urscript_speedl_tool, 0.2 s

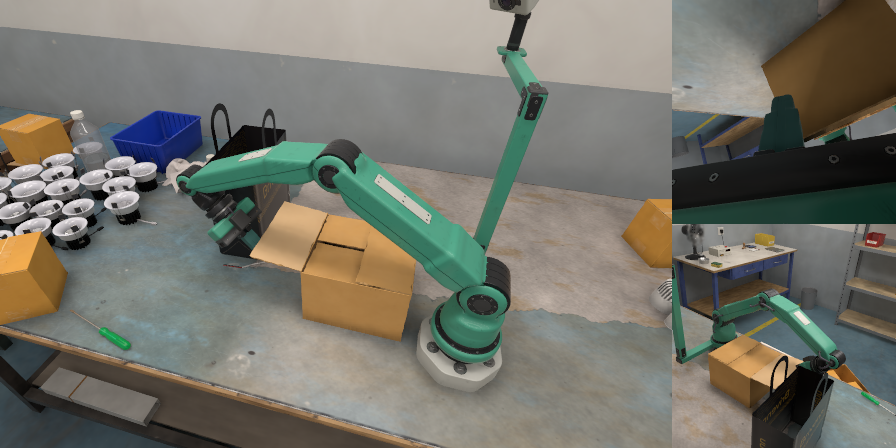R -146 574 599, 66 71 -25, 55 -23 80, 0. Camera 1472, 2 63 78, 100 -3 0

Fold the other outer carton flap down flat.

speedl(in_tool([-0.172, 0.072, -0.107, 0.17, 0.49, -0.08]), a=5)
rq_move(255)
